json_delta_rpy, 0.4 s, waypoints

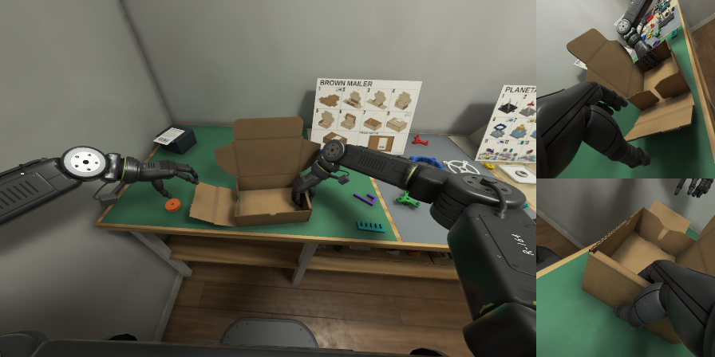R 487 -106 17, -25 -7 -97, -15 99 -3, 4, tips 14 31 103, 16 48 104, 4 48 104, -10 49 101, -23 48 92. L 449 262 131, 14 -24 -96, -48 83 -28, 71, tips 13 1 104, 17 -82 106, 4 -83 105, -11 -84 102, -23 -83 88. Base. Head 2 47. Camera 128 4 526, 68 2 -73, 4 -100 0

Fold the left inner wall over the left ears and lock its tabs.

{"right": {"position": {"x": -1.8, "y": -1.6, "z": -7.2}, "rotation": {"roll": -1.1, "pitch": 2.0, "yaw": -0.1}, "grip": 0.00, "thumb": {"thumb_x": 3.9, "thumb_y": 30.6, "thumb_z": -16.9}, "index": {"index_x": -0.2, "index_y": -15.9, "index_z": -6.8}, "middle": {"middle_x": 0.1, "middle_y": -6.7, "middle_z": -2.7}, "ring": {"ring_x": 0.0, "ring_y": -1.4, "ring_z": -0.8}, "little": {"little_x": 0.9, "little_y": -1.8, "little_z": -1.1}}, "left": {"position": {"x": -15.9, "y": 35.2, "z": -70.5}, "rotation": {"roll": 0.0, "pitch": 0.0, "yaw": 1.3}, "grip": 0.69, "thumb": {"thumb_x": 0.2, "thumb_y": -8.6, "thumb_z": -0.2}, "index": {"index_x": 0.0, "index_y": 7.2, "index_z": -1.2}, "middle": {"middle_x": -1.0, "middle_y": 7.8, "middle_z": 0.0}, "ring": {"ring_x": 0.1, "ring_y": 11.0, "ring_z": -0.2}, "little": {"little_x": -0.1, "little_y": 9.1, "little_z": 3.4}}}
